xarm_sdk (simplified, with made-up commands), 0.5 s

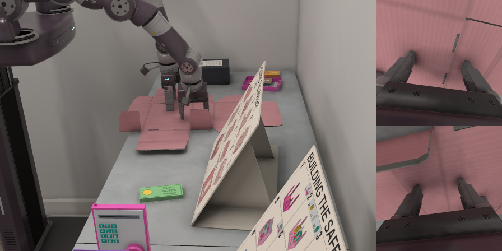R 553 -15 19, 1 32 -95, -100 1 0, 71. L 462 109 15, 1 0 -100, 0 100 0, 94. Base. Camera 646 -1506 666, -7 91 -42, 100 5 -5
right.set_servo_cartesian([552.6, -14.8, 18.7, -179.8, 18.6, -90.4])
right.set_gripper_position(646)
left.set_servo_cartesian([461.7, 109.3, 14.9, -180.0, 0.5, -179.9])
left.set_gripper_position(849)
base.move(0.0, 0.0, 0.0)

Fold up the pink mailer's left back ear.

right.set_servo_cartesian([553.1, -14.7, 12.2, -179.4, 18.3, -90.2])
right.set_gripper_position(642)
left.set_servo_cartesian([489.1, 137.0, 47.3, -180.0, 0.4, -180.4])
left.set_gripper_position(331)
base.move(0.1, 0.0, 0.0)
